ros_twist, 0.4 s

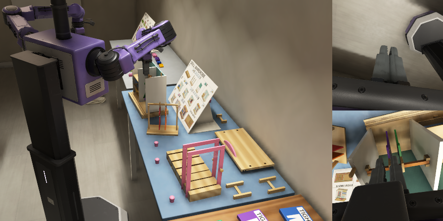R 528 -59 258, 1 -1 -100, 59 81 0, 12. L 444 370 348, 0 0 -100, -50 -87 0, 4. Base. Camera -804 -1130 962, 72 50 -49, 58 -82 1

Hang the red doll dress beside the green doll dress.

right_twist: {linear: {x: -0.035, y: -0.049, z: 0.070}, angular: {x: 0.01, y: -0.01, z: -0.89}}
right_gripper: {position: 0.018}
left_twist: {linear: {x: 0.000, y: 0.000, z: 0.000}, angular: {x: 0.00, y: 0.00, z: 0.00}}
left_gripper: {position: 0.007}
cmd_vel: {linear: {x: 0.000, y: 0.000}, angular: {z: 0.000}}
